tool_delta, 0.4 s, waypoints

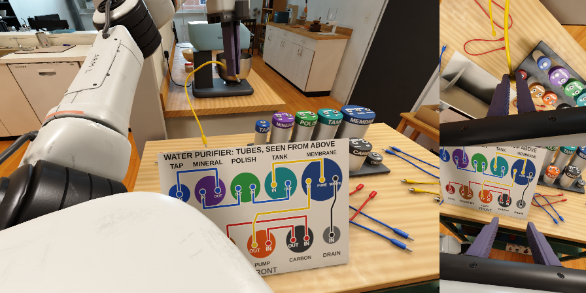R 266 236 46, -15 69 71, 98 0 21, 56. L 39 164 589, 10 99 -7, 56 0 83, 12. Base. Head 59 36. Camera 519, 0 59 81, 100 0 0

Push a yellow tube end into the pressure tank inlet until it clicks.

L500500500500500500488 B500500500
